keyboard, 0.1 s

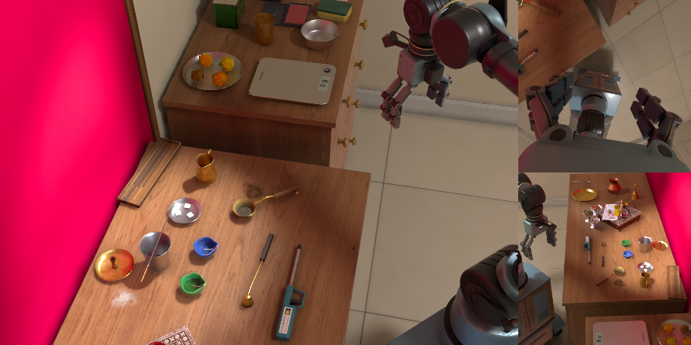R 295 981 1067, 0 100 0, 86 0 52, 111. Camera 2036, -3 74 67, 100 4 0

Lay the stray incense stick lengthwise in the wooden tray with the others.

> a19 f4 s8 e1 x6
